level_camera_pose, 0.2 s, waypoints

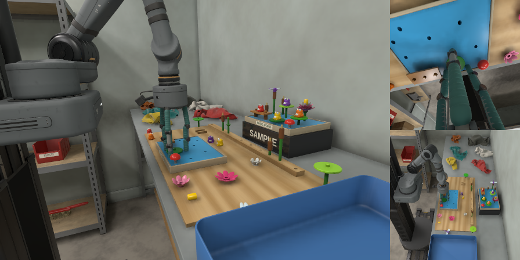R -76 236 647, 0 100 0, 76 0 -65, 61. Base. Camera 279, -1 26 96, 100 5 0
R481559412500600500576500435061 B500500500

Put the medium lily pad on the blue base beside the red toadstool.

R481554412500600500576500435066
